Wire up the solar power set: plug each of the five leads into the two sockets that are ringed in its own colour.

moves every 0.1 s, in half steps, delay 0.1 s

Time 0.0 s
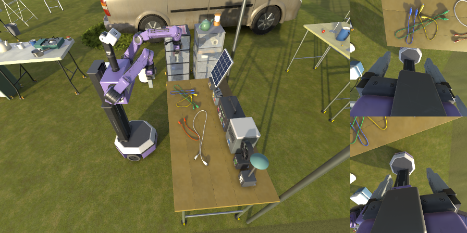C548 R449695508500600500496500400094e399669448 L497692586500600500496500400094e419657612

hold
B503500501
B512500505
B525500510
L508504501 B538501515
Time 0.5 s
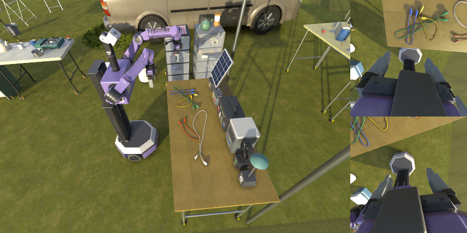C548 R453694509501600500498500400094e405669448 L499691587501600500498500400094e423657613

B549501518
B558501521
R504500502 L504502502 B564501522
B567501525
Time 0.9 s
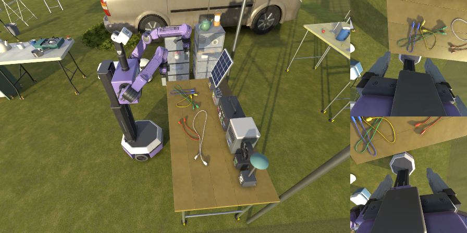C548 R476695514500600500502500400094e425669450 L519692594500600500503500400094e437657615

B567502525
B565502525
B560501523
B553501518
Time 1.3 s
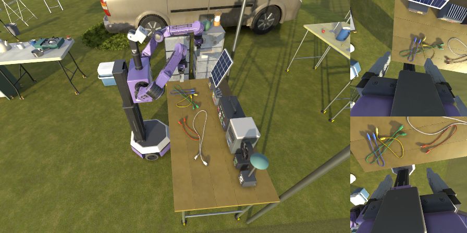C548 R507695523500600500510500400094e461669455 L544692606500600500510500400094e460657621

B544501516
B532501512
B519500507
hold
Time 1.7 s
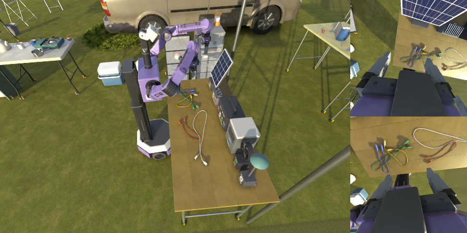C548 R526695529499600500514500401094e484669460 L559693614499600500514500401094e476657626

hold
hold
hold
R504502500
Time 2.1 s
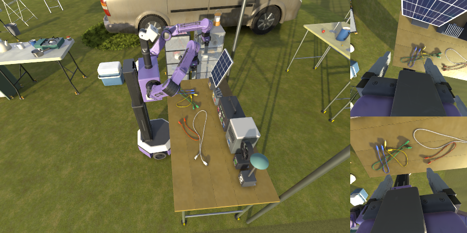C548 R525694529500600500514500401094e486669461 L558692614500600500514500401094e477657626

hold
hold
hold
hold
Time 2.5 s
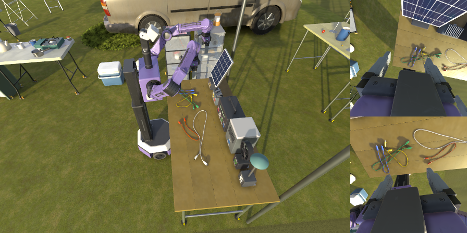C548 R525695529500600500514500401094e487669461 L558692614500600500514500401094e478657626

hold
hold
R500498500 L500498500
R498490500e500492500 L498490500e500492500
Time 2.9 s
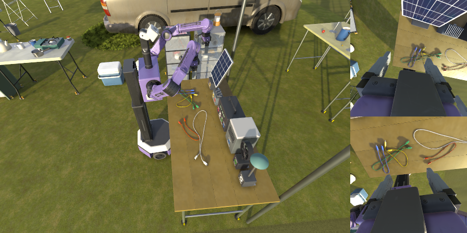C548 R526695529500600500514500401094e486669461 L558692614500600500514500401094e478657626

R498478500e500478500 L498478500e500478500
R500462500e500462500 L500462500e500462500
R500448500e500450502 L500448500e502452500
R500436500e498442504 L500436500e504450498
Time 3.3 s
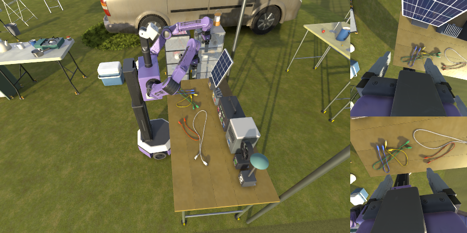C548 R526689529500600500514500401094e486663461 L558686614500600500514500401094e478652626

R500440500e498442504 L500438500e502450498
R500442500e498444502 L500442500e502450498
R500448500e500446502 L500448500e502450500
R500450500e500450500 L500450500e500448500
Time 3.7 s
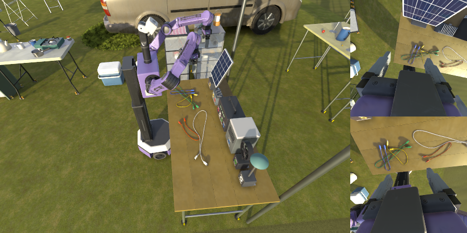C548 R526678529500600500514500401094e486653461 L558676614500600500514500401094e478643626

R500452500e500450500 L500452500e500448500
R498452500e502450498 L500450502e500448500
R498448500e500448500 L500448500e500448500
R500446500e500448500 L500446500e500448500
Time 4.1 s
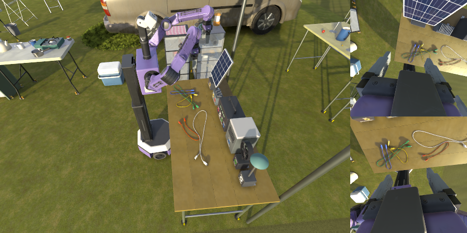C548 R525670529500600500514500401094e486645461 L558667614500600500514500401094e478634626

R500448502e500448500 L500450500e500448500
R500450502e500448500 L500450500e500448500
R500452500e502450498 L500452500e498448502
R500458500e504454496 L500458500e496444502
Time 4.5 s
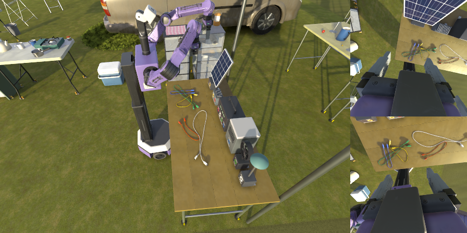C548 R525661529500600500514500401094e486635461 L558658614500600500514500401094e478625626

R500472500e504468496 L500472500e496456502
hold
L500496500
R500498500
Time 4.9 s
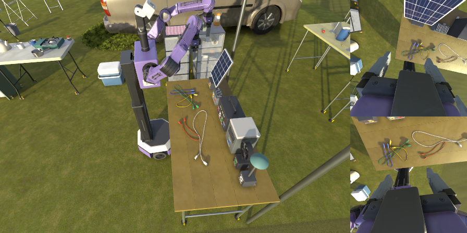C548 R525658529500600500514500401094e487631460 L558655614500600500514500401094e478619626

hold
hold
R501528512500502496460 L500528502500500496460
R504560526500502494460 L500562504500502494460
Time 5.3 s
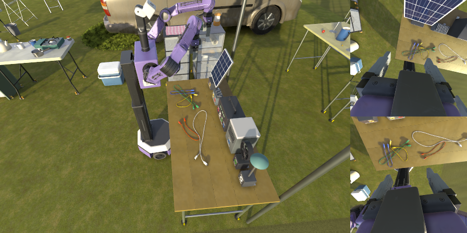C548 R526658529500600500514500401080e487632460 L558655614500600500514500401077e477619626

R507600543501504492460e534536494 L502604506501502490460
R508622553503506488467e542542499 L503628508501502488471
R510638557503506486500e548546503 L505642508503502484500
R510642557503506486500e547540511 L503646508503502484500
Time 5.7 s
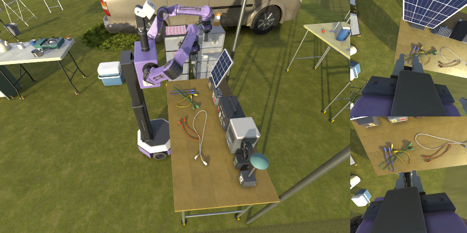C548 R527675536505600500511500401021e491636460 L559673615506600500513500401025e473617628

R508642557503506486500e549538519 L504646506503504484500
R506644555503506486500e550536527 L504646506501504484500
R506644555503506486500e554538536 L504646506501502484500
R506644555501506486500e557538544 L503646508501502484500
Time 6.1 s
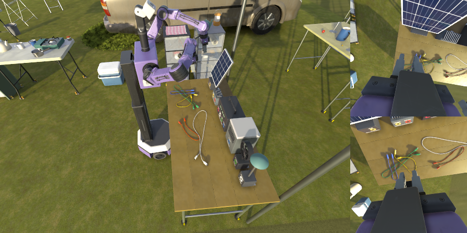C548 R528700546513599501508500400021e500643463 L559698616515599502511500401025e473616628

R508644555501506486500e560544554 L503646508501502484500
R508644555503506486500e560548564 L504648506501502484500
R506646555503506486500e557550570 L504648506501502484500
R506646553503506484500e555554578 L506646506501502484500
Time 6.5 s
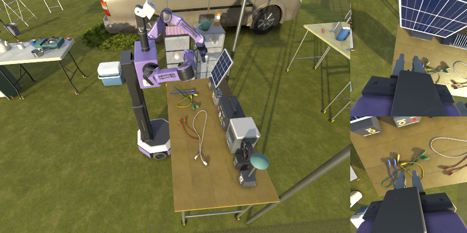C548 R530725555521598500504499400021e510650472 L560724618524597503510500401025e479620626

R506646553501506484500e552562586 L506646506501502484500
R508644553501506486500e546570589 L504644506501502484500
R508644557501506486500e540578595 L504628504501502486500
R508638559501506486500e529584598 L504606502501502488500
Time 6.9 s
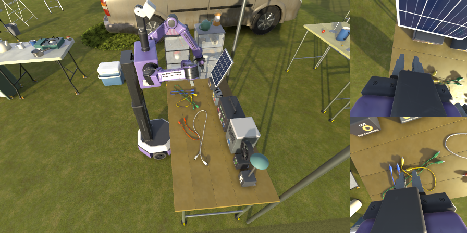C548 R531750565529596499500499400021e520660487 L560750619532595503508500400025e489631622

R506618561501504486500e520578596 L504576502501500490500
R506594559501504488500e511566581 L500552502
R507560549 L500526502500500496500
R506538536500502494500
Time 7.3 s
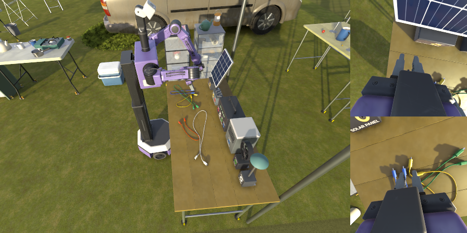C548 R532771576536593499497500400021e524675506 L561764620537593503508500400025e496641618

R505518520
hold
R502502502
hold
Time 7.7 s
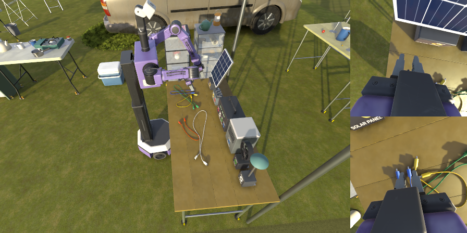C548 R533773578538593498497500400021e524677510 L561764619537593503508500400025e496641618

hold
R498528500500498500500
R496554500500496500500
R496564498e498546506
R498552498502496500500e498538502
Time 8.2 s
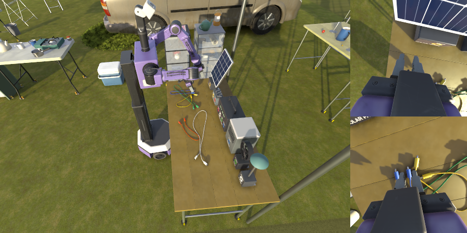C548 R532779579538593499498500400021e523679511 L561764619537593503508500400025e496641618

R500534500e498526498
R500522500
hold
R498508500500500500497
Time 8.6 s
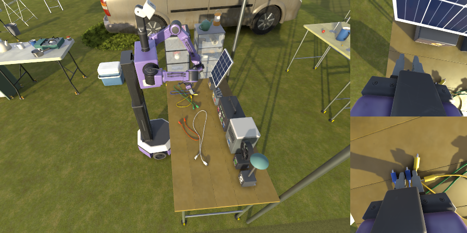C548 R532785578538593500499500400021e523685511 L561764619537593503508500400025e496641618

R500508500500500500479
hold
hold
hold
